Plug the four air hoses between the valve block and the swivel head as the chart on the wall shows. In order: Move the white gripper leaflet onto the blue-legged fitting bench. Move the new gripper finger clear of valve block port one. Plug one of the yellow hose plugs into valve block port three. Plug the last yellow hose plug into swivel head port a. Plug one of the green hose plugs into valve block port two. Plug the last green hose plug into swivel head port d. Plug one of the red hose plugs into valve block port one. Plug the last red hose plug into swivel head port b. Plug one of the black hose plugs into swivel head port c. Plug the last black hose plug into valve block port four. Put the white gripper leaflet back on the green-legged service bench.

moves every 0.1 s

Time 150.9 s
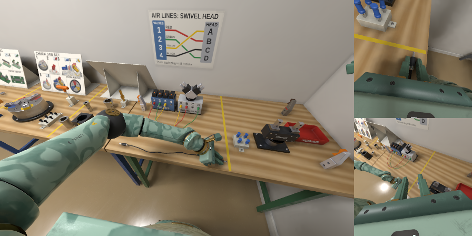C545 R593529311459564565585500553026e636530217 L551639312574567489485500401018e447571307

hold
hold
L501503499
L501502499500500501482
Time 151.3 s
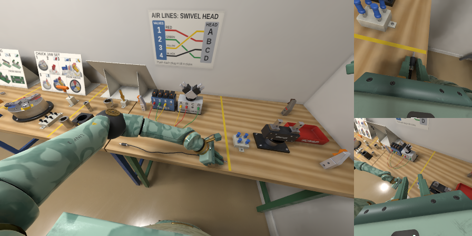C545 R593529311459564565585500553026e636530217 L551639312574567489485500401018e447571307

hold
L501501499
hold
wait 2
L501490499
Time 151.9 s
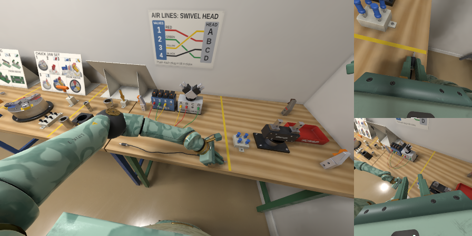C545 R593529311459564565585500553026e636530217 L551639312573567489485500401013e447570307

L500477499
L500464500
L499458500500499500500
L499460501500494500500
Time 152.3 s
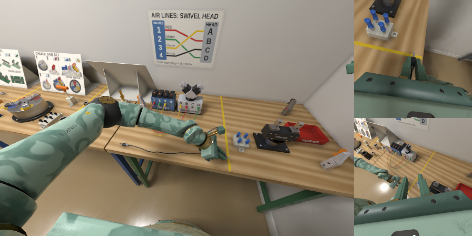C545 R593529311459564565585500553026e636530217 L551625312573567490486501401013e445559310

L499467504499487501500
L500477513499483500500
L500486523500481500500
L499492531500480500500
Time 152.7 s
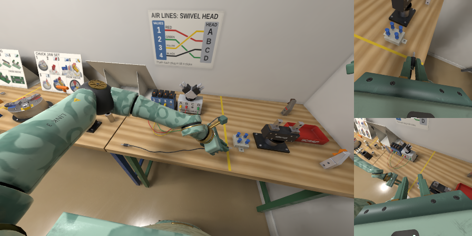C545 R593529311459564565585500553026e636530217 L550615317574567506508500400013e444551312

L498495535500480499500
L497496536500480499500
L497497536500480500500
L497497535500480501500
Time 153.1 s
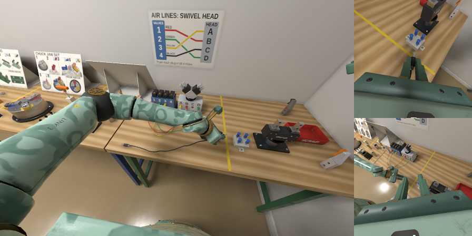C545 R593529311459564565585500553026e636530217 L549613330570567524533499405013e442556311

L496498534500480500500e508504499
L493498533501480500500
L489498531501480500500
L484499527500480500500
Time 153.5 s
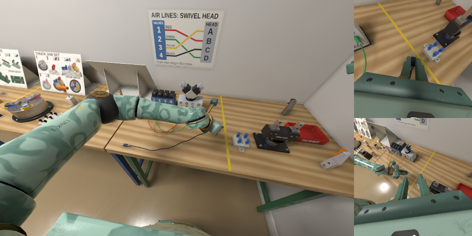C545 R593529311459564565585500553026e636530217 L546612346559567546561500421013e445558311

L479501525500480501500
L475501523500481501500
L473501521500481500500e496496501
L472502520500481500500e499488502
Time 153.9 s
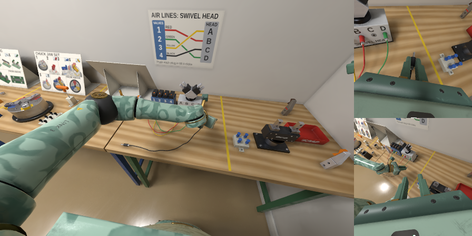C545 R593529311459564565585500553026e636530217 L537612355546567559579500439013e443558311

L472502520500480501500e503481503
L471501519500480501500e505482503
L472502519499481501500e505486502
L474504520499482501500e508488501
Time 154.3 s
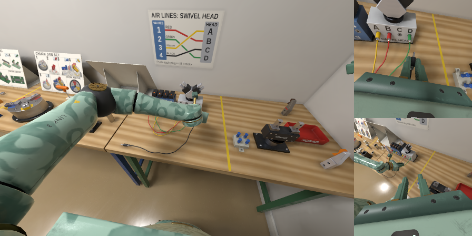C545 R593529311459564565585500553026e636530217 L524613364524567570595500467013e444551312

L478508522499484501500e514489500
L488515528500489501500e521497498
L499519532e522509496
L504515526e516514495
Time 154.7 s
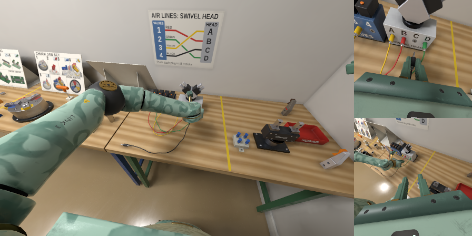C545 R593529311459564565585500553026e636530217 L518619376512568573599501484013e452551311

L503506517e509509497
L502500508
L501500503
hold
